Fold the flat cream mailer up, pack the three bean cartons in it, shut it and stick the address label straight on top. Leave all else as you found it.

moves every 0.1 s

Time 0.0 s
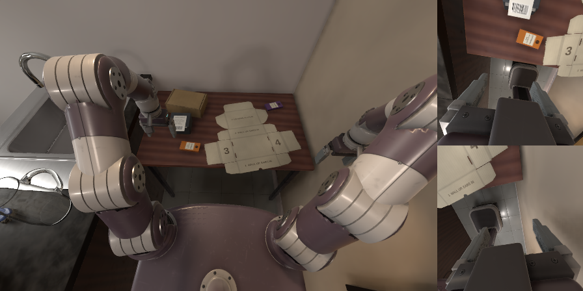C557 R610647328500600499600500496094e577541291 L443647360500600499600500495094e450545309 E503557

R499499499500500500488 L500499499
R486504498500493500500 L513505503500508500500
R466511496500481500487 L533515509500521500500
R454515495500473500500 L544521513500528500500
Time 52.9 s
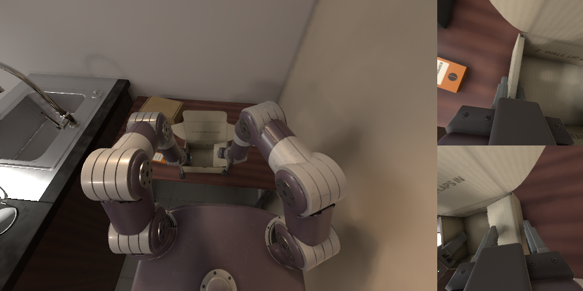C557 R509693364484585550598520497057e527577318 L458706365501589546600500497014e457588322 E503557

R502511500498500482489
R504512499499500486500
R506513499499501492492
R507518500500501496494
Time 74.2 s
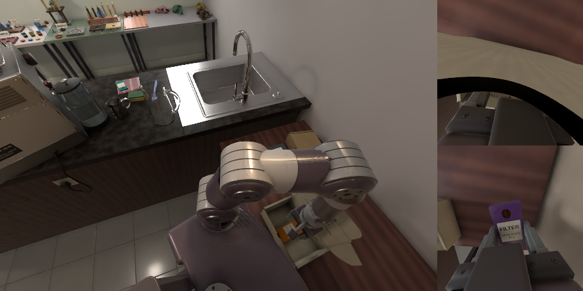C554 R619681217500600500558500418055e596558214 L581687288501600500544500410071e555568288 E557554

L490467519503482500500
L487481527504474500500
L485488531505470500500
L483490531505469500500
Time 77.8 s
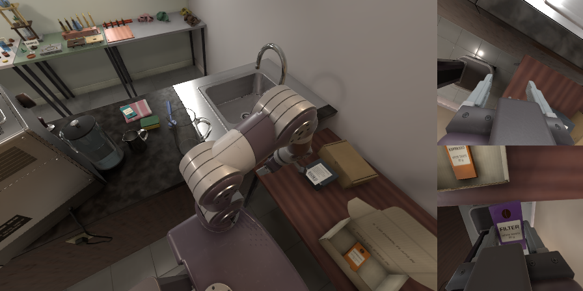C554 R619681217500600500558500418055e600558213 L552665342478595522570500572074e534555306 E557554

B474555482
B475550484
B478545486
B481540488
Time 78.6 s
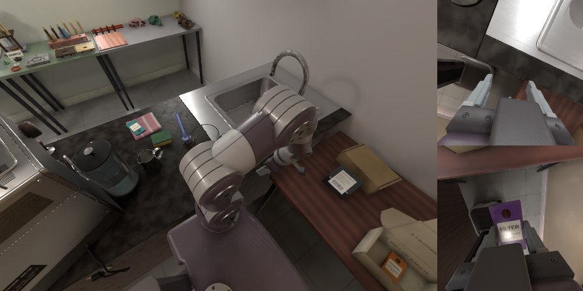C554 R619681217500600500558500418055e598558213 L553665342478595522570500572074e532555306 E557554

hold
hold
hold
hold
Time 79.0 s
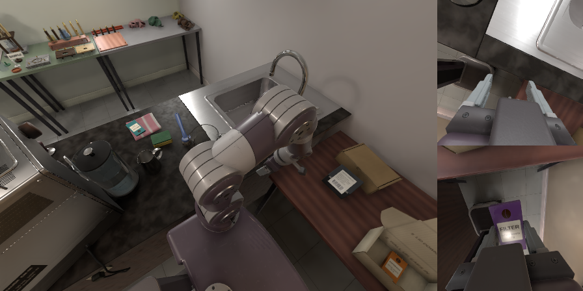C554 R618681217500600500558500418055e595558214 L552665342478595522570500572074e530555308 E557554

hold
R519500514 L488496524
R542502528 L479492548500499500500
R549502534 L476491557
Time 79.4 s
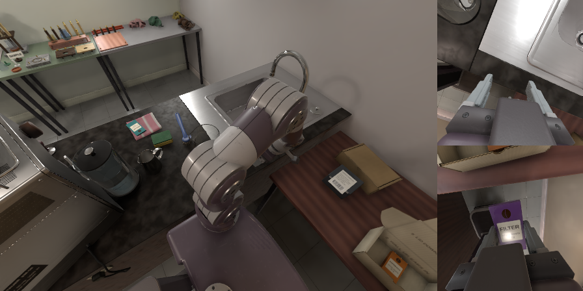C554 R631682225500600500558500418055e601561218 L547663355478595521569500572074e529554312 E557554

R550502534 L473491557
R549502533501499499500 L469490554
R548502532501499499500 L466490551
R549501533 L462490549
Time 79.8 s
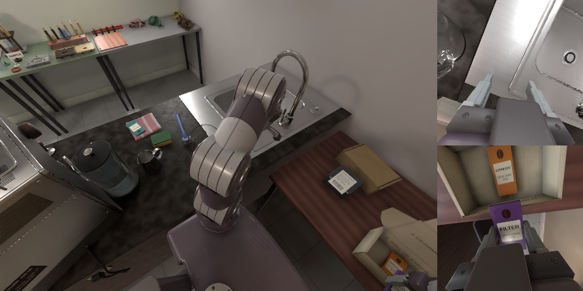C554 R652683239499600499558500419055e610570226 L533659378478595520569500572074e523555323 E557554

R549501533 L459491545
R549502533501499499500 L454492541
R545502530 L451492537
R527501518 L447493531
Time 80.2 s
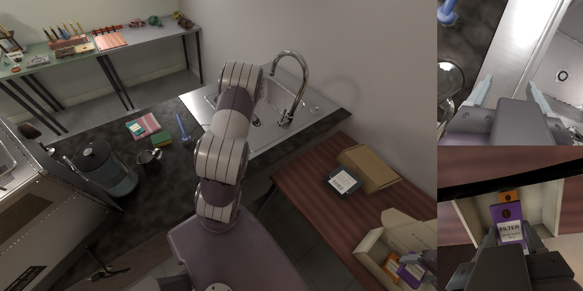C554 R672684253499600500559500419055e620584233 L512656396479595521569500572074e514556332 E557554

R509500505 L443494526
L440494521
R499498499 L439495517
L439497513
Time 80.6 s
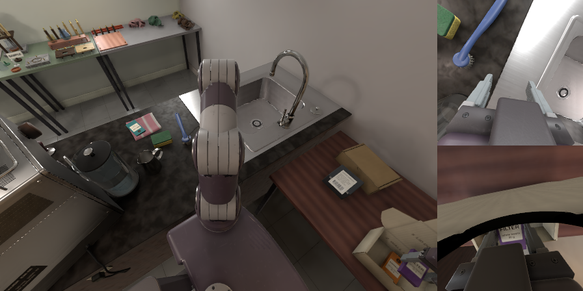C554 R673684253500600500559500419055e621586234 L487655405479595521569499572074e502557338 E557554

L440498510
L439498507
L437498504
L436499502
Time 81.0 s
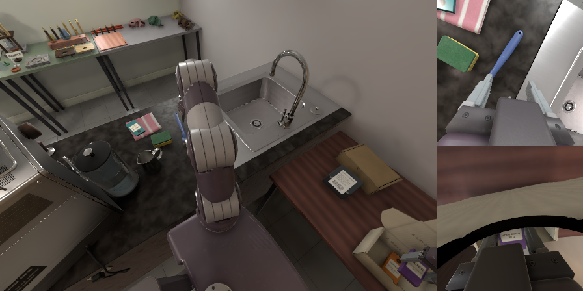C554 R673684253500600500559500419055e621586233 L463654407479595521569499572074e489560340 E557554

L436501500500499501500
L437502498
L438502497
L437502496
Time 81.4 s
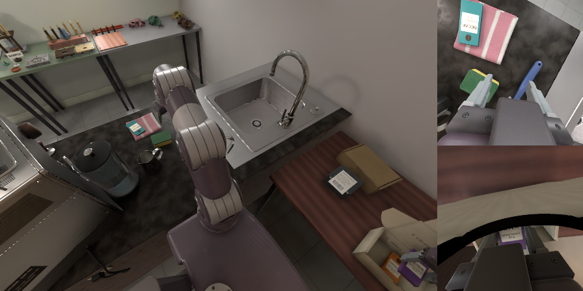C554 R673684253500600500559500419055e621586233 L433656407479596521569500573074e475566342 E557554

L438503494
L438504493
L438505494
L438506493
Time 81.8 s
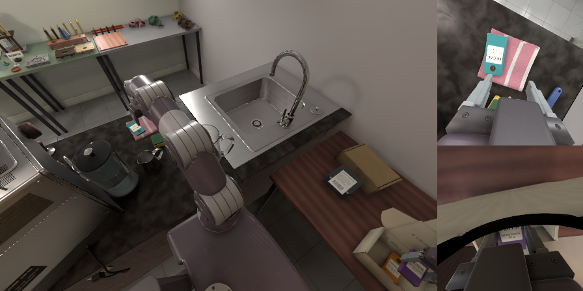C554 R673684253500600500559500419055e621586234 L406658405479596521569499573074e460576343 E557554

L443506493
L464503495
L488500497
hold
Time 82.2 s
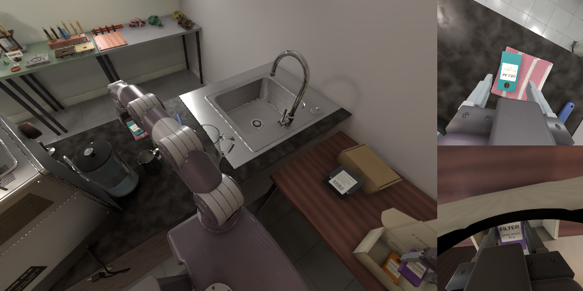C554 R674684253500600500559500419055e622586233 L394660403479595521569499573074e452586343 E557554

hold
L500499499500500501500
hold
R500509499 L500507499
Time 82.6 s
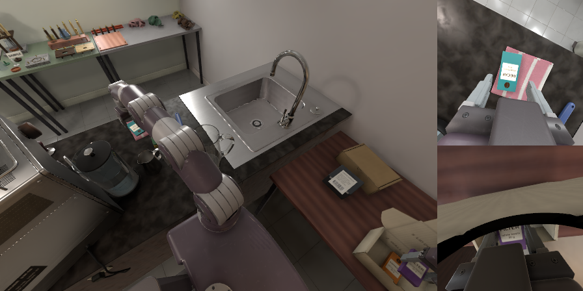C554 R674684253500600500559500419055e622586234 L393660404478595521569500573074e452586343 E557554

R501527499 L502521497
R501538499 L502529496
R501539499 L502527497
R500532499 L501521498
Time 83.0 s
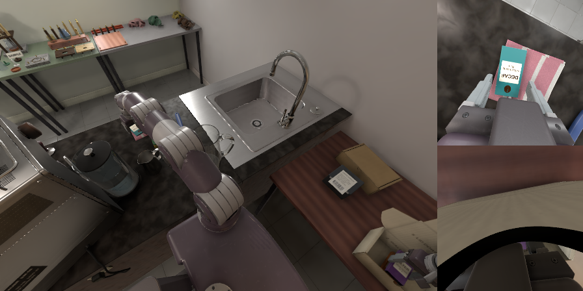C554 R674700253500600500559500419055e624597234 L394672403478595521569500573074e451591344 E557554

R500521499 L500511499
R499512499 L499505498
hold
hold
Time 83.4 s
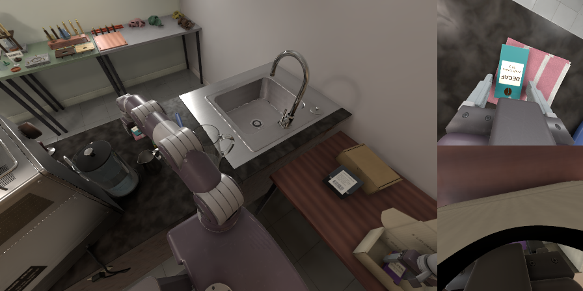C554 R674704253500600500559500419055e625602235 L394674403478595521569500573074e451593344 E557554

R500501499500500500516 L501498499500500500497
hold
hold
L500499499500500500497
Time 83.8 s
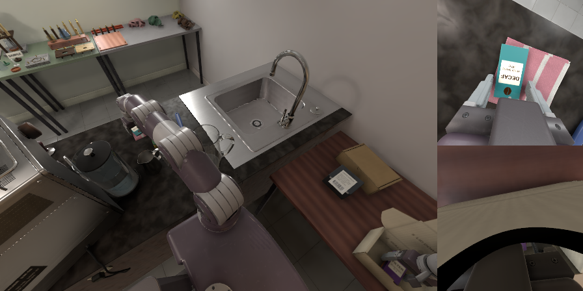C554 R674705253500600500559500419071e625603235 L394674403478595521569500573068e451593344 E557554

hold
L499499499501500500497
hold
L500498498500500500497
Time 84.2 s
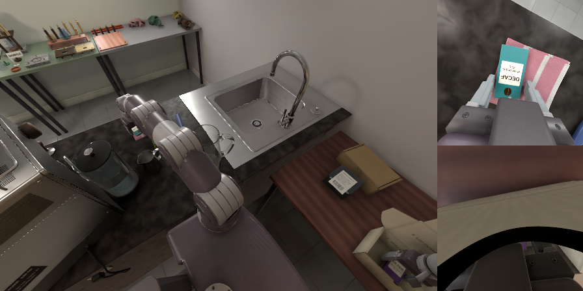C554 R674705253500600500559500419071e625603235 L394674403478595521569500573062e451593344 E557554

hold
L500499499500500500497
hold
L500499499500500500497
